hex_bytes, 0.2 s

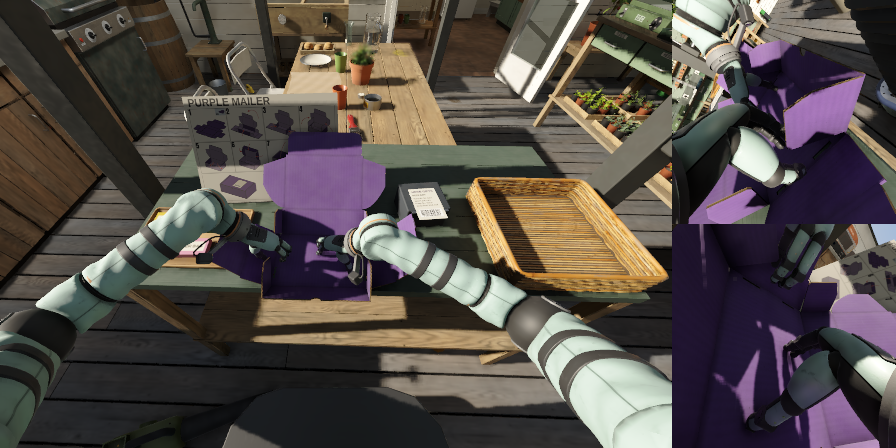R -5 566 339, -2 100 3, -80 -3 60, 81, tips 13 -10 103, 18 88 104, 3 90 105. L -154 530 328, 0 99 11, -100 0 1, 30, tips 13 -18 104, 18 -60 105, 4 -61 105. Base. Head 0 45. Camera 579, 0 78 63, 100 0 0

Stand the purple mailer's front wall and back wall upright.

8008008008008008001C680080080080080080080080080073180073B7FF7E1800A10800800800800800800800800800800800800800800
